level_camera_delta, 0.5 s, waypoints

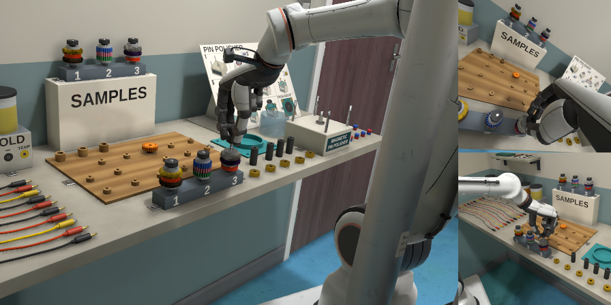R 43 346 1011, 0 100 0, -43 0 90, 17, tips 21 47 177, 34 85 178, 9 85 178, -15 61 79, -31 59 72. Base. Camera 463, 4 36 93, 100 -10 0

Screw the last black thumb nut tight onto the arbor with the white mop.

R501507500500500500485t503523492i498488496m500489496r500501500l501500500
